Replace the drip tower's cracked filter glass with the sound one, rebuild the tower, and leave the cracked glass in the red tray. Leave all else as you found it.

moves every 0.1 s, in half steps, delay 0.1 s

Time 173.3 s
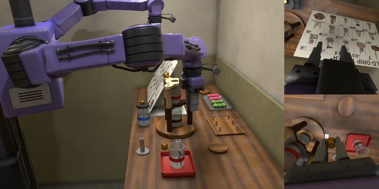C521 R540598464500600500533500406023e497526394 L515563560500600500503500600050e432503572

R515378625500344500500
R513394618501354498500
R509420603503372500500
R506460570503412500500
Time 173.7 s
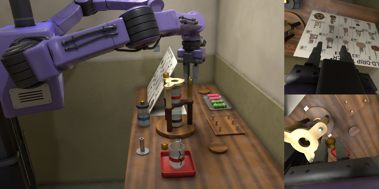C521 R543580483500600499591500459023e496518414 L515563560500600500503500600050e432503571

R504498538500450500500
R502514514
hold
R500506500
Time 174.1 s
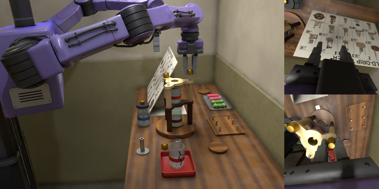C521 R544576492500600500600500496023e493518425 L515563560500600500503500600050e432503571

hold
hold
hold
R501500498
